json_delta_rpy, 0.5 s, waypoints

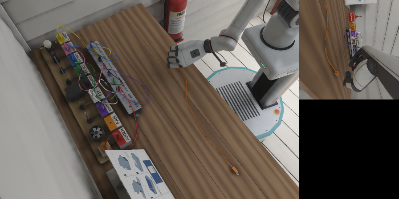R 579 -96 64, 33 -65 -68, 93 35 11, 10, tips 25 44 154, 25 89 157, 9 62 105, -14 57 94, -31 56 84. Base. Camera 947 606 1119, -15 -44 -89, -94 33 0

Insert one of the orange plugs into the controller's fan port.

{"arm": {"position": {"x": -9.2, "y": -1.9, "z": -16.1}, "rotation": {"roll": -2.4, "pitch": -0.5, "yaw": 1.5}, "thumb": {"thumb_x": 0.1, "thumb_y": -0.1, "thumb_z": 0.0}, "index": {"index_x": 0.0, "index_y": 0.3, "index_z": -0.3}, "middle": {"middle_x": -0.5, "middle_y": 0.4, "middle_z": -0.3}, "ring": {"ring_x": 0.3, "ring_y": 0.2, "ring_z": 0.6}, "little": {"little_x": 0.9, "little_y": -0.4, "little_z": -0.5}}, "base": {"forward": 0.1, "left": -0.5, "turn_left": 0.0}}
